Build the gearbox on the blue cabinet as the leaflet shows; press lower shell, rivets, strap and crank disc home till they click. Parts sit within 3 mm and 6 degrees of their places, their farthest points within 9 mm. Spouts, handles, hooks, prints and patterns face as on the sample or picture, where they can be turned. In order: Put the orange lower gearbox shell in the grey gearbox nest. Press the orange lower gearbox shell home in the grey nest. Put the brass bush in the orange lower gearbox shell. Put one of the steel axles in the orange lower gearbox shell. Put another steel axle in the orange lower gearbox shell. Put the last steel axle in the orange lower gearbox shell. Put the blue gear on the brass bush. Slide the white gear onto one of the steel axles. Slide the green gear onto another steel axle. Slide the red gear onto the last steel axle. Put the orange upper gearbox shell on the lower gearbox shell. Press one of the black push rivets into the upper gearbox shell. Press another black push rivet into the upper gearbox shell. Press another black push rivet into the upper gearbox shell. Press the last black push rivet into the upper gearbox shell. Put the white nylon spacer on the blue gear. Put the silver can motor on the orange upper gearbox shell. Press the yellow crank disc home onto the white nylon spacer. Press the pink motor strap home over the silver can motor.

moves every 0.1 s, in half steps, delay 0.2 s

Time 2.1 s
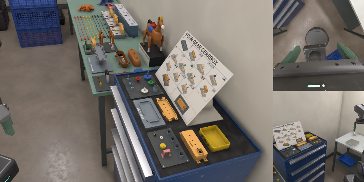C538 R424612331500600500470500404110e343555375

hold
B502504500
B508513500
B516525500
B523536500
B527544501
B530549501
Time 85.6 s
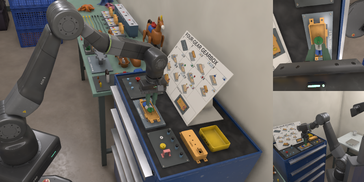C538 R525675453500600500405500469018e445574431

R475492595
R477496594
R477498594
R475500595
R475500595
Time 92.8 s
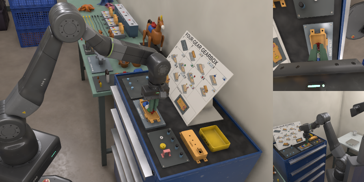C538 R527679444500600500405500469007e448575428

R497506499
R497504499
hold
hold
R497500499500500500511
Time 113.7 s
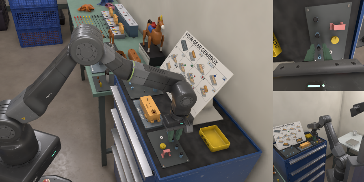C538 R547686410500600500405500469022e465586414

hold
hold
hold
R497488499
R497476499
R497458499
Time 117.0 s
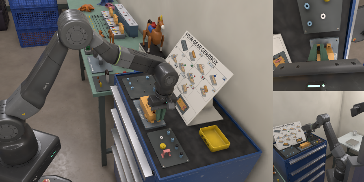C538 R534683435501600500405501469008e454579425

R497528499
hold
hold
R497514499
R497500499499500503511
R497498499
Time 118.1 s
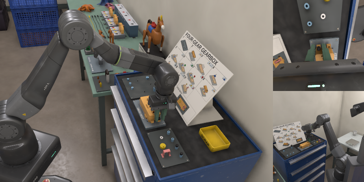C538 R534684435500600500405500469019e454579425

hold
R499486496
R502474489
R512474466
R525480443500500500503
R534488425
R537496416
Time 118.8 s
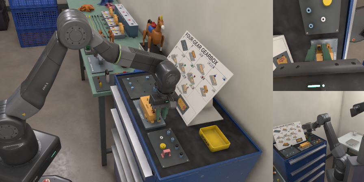C538 R536680431500600500405500469019e454578423

R537500416
R536500420
R530504433
R523508448
R511512469
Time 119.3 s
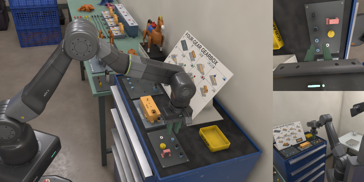C538 R546679410500600500405500469022e461583414

R504514486
R501512496
R499506498
hold
hold
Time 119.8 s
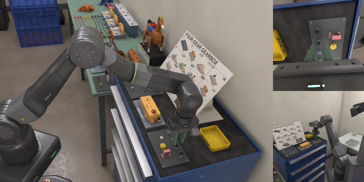C538 R550682402500600500405500469022e465586411

R496508499
R496516499
R497518499
R499512498
R497506499
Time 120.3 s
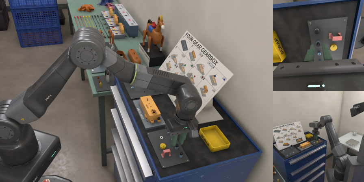C538 R550684402500600500405500469022e466587411

hold
hold
R497498499500500500477
hold
hold
hold
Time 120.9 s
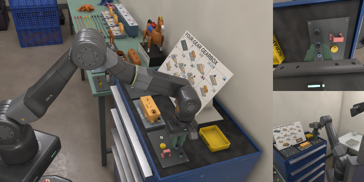C538 R550686402500600500405500469022e467587411

hold
hold
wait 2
R497488499
R497476499
R498456501
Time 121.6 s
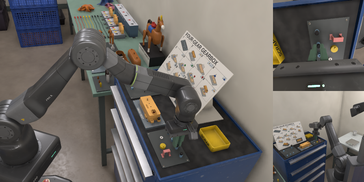C538 R550686402500600500405500469008e467587411

R496442506
R486444528
R476456554
R467474579
R460488589
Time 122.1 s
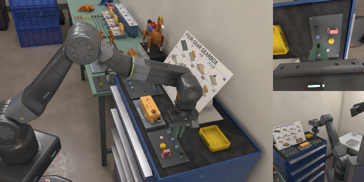C538 R548674406500600500405500469008e462583412

R460492594
R460492594
R458494594
R458494594
R460494594
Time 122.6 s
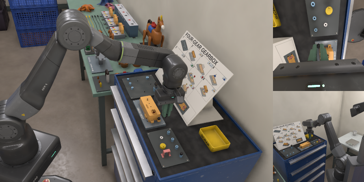C538 R538671432500600500405500469008e454578422

R460494594
R459494592
R459494592
R463498584
R469506572
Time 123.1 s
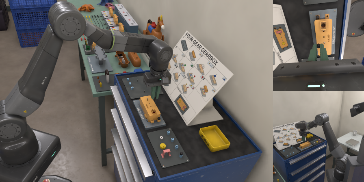C538 R528670458500600499405500469008e446575432

R479524545
R490542520
R495542504
R497530499
R497514499
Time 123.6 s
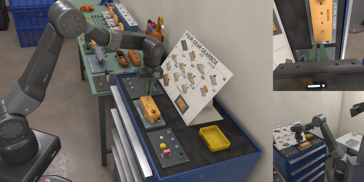C538 R522677472500600500405500469008e445577440

R497506499
hold
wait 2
R499500498
R499504498
R497508499
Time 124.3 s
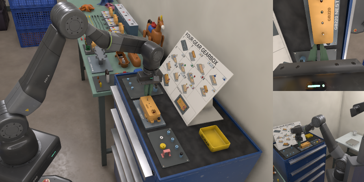C538 R522680472500600500405500469008e446578441

R497508499
R497504499
hold
hold
R497506499
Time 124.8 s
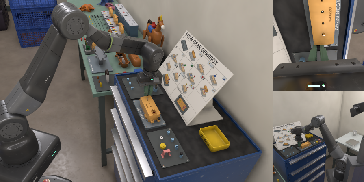C538 R522682472500600500405500469008e447579441

R497516499
R497518499
R497518499
R497524499
R497528499500500500500
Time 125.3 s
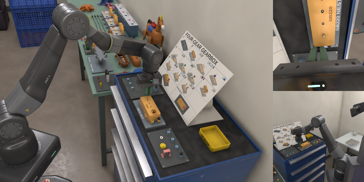C538 R522684472500600500405500469008e447580442

R497530499
hold
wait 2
R497514499
R497500499501500502511
R497498499501500502500
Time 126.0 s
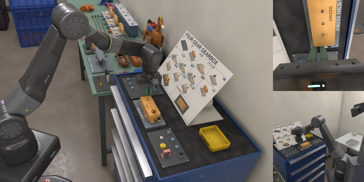C538 R522684472501600500405501469009e447580442

hold
hold
hold
hold
hold
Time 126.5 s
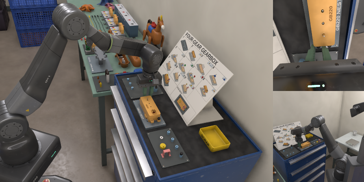C538 R522684472500600500405500469020e447580442

hold
R497482499
R499464498
R500444494
R501436485
R514448459
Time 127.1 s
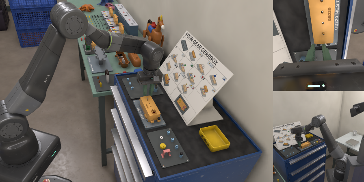C538 R522679472500600500405500469020e446578441

R525470430
R533488411
R536498401500500500503
R536504399
R536504401
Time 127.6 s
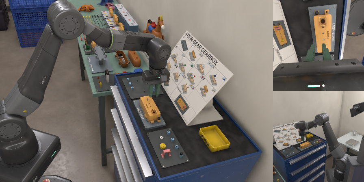C538 R529669455500600500405500469020e445575433

R536502401
R536502399
R536504399
R536504399
R536502401
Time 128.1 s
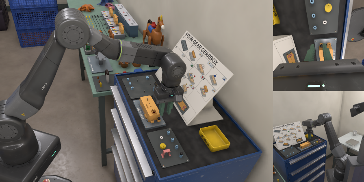C538 R539671428500600500405500469023e453577422

R534502402
R534508402
R534514406
R527528423
R518540446
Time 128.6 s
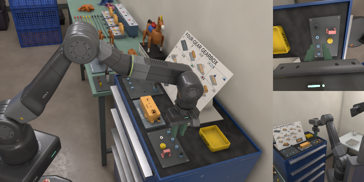C538 R550673401500600500405500469023e461582411

R507538472
R502528489
R499518496
R498508501
hold
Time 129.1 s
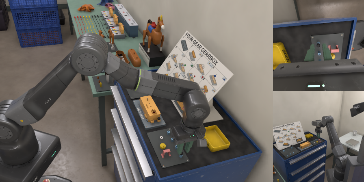C538 R553682391500600500405500469023e468589405

hold
R497498499
hold
R497500499
R499508498
R499516498
R499516498
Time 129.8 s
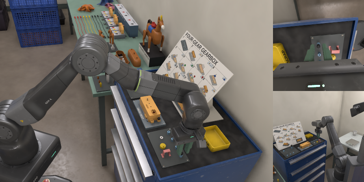C538 R553683391500600500405500469023e468589405

R497512499
hold
hold
R498498501500500500477
hold
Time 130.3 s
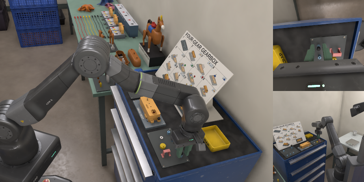C538 R554686390500600500405500469023e470590405

hold
hold
hold
hold
hold
hold
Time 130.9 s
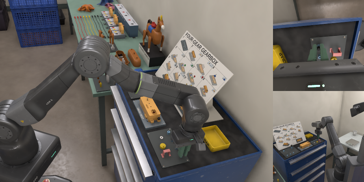C538 R554686391500600500405500469009e470590405

R497490499
R497478499
R497458499
R493442504
R481446525
R466462549
R453480568
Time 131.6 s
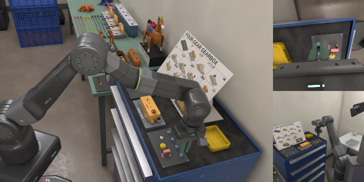C538 R553678391500600500405500469008e467588405

R445494580
R442502585
R442504585
R441504583
R445504580
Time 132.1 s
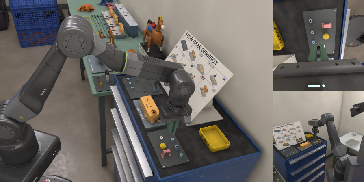C538 R541674410500600500405500469008e456578414

R452508569
R461514553
R475518532
R488520515
R494514502
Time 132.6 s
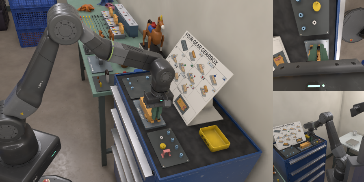C538 R528676430500600500405500469008e447573422

R497506499
hold
hold
hold
R497500499
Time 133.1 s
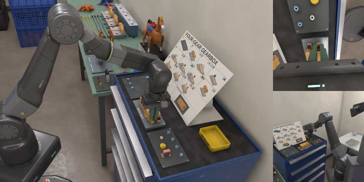C538 R527680432500600500405500469008e448574423

R497502499
R496506499
R496508499
R497506499
hold
hold
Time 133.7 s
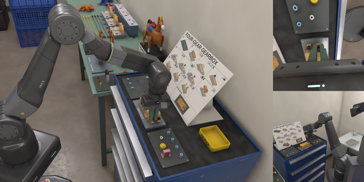C538 R527682432500600500405500469008e448574423

hold
R497506499
R497514499
R497518499
R497518499
R497524499
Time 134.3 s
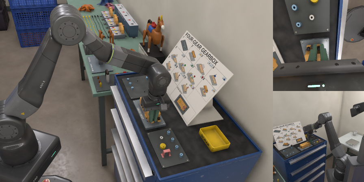C538 R527683432500600500405500469008e449575424

R497530499
R497528499
hold
R497528499
hold
R497526499
R497514499
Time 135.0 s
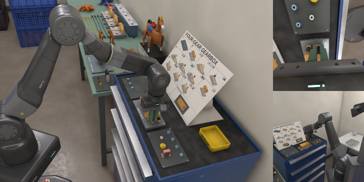C538 R527684432501600500405501469009e450575424

R497500499498500501511
R497498499
R497498499500500500500
hold
hold
hold
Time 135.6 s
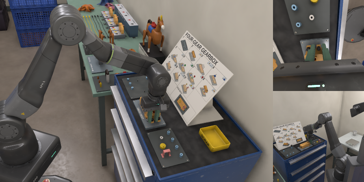C538 R527684432500600500405500469019e449575424

R499488492
R506482481500500500504
R518492458
R529508437
R532514432
R528514438
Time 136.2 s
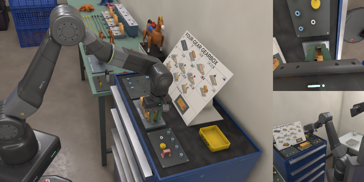C538 R529682428500600500405500469019e450575421

R517514456
R509514476
R503512491
R501506496
hold
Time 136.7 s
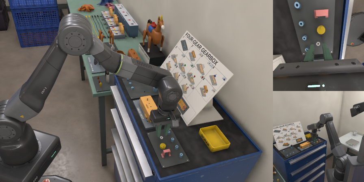C538 R536686414500600500405500469023e457579416

R497498499
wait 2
R497506499
R497512499
R497514499
R497510499
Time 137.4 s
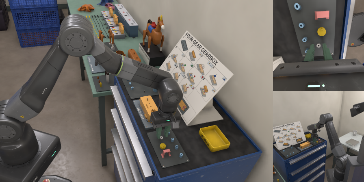C538 R536688414500600500405500469023e457579416

hold
hold
R496498499500500500476
hold
hold
hold
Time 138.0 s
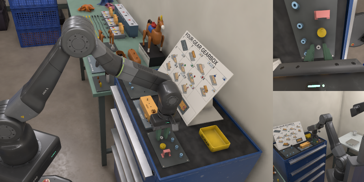C538 R536690414500600500405500469023e458580416

hold
hold
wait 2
R497484499
R497468505
R489450525
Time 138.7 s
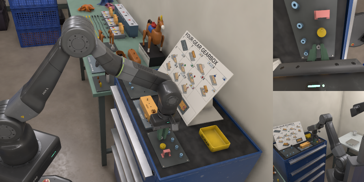C538 R536690414500600500405500469011e458580416

R482440548
R474446574
R471462588
R469474595
R469478595
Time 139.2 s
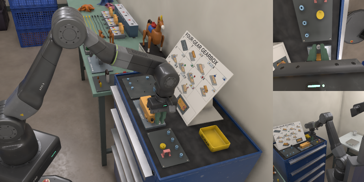C538 R532677427500600500405500469011e451575420

R469478595
R470478592
R472486579
R475496563
R484508539
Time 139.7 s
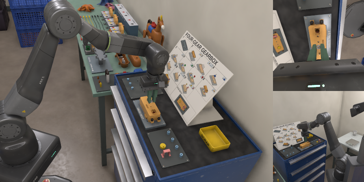C538 R524671453500600499405500469011e444573430

R492516520
R496514506
R498506501
hold
hold
